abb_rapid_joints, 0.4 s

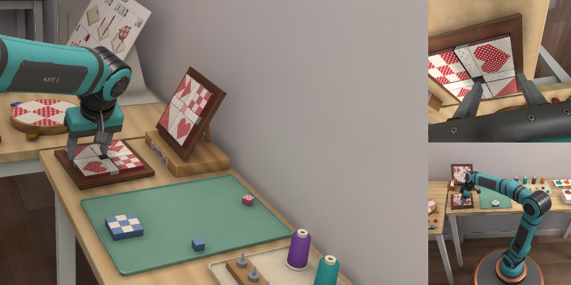R joints -59 -12 120 22 61 -65, 258 470 47, -17 35 -92, -90 -43 0, 63. Camera 366 -694 635, 13 90 -43, 99 -10 9
MoveAbsJ [-59.1,-12.1,120.2,21.8,60.5,-65.4], vmax, fine, tool0;
g_MoveTo 63.0;

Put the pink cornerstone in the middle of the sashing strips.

MoveAbsJ [-50.6,-9.9,114.1,17.3,70.6,-75.5], vmax, fine, tool0;
g_MoveTo 95.0;
